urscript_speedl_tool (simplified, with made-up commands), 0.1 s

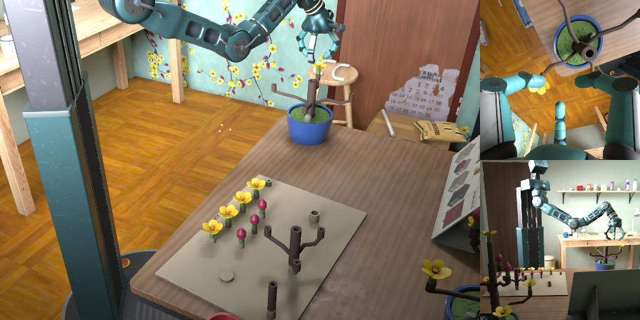R 237 583 1465, 0 100 0, -98 0 -18, 52, tips 0 -35 140, 30 17 140, -30 17 140. Base. Camera 824, 0 55 83, 100 0 0

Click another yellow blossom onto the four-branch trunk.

speedl(in_tool([0.199, 0.119, 0.027, -0.01, 0.05, 0.63]), a=5)
rq_move(164)
set_thumb([0.000, 0.000, 0.000])
set_index([0.000, 0.000, 0.000])
set_middle([0.000, 0.000, 0.000])
set_base([0.000, 0.000, 0.00])
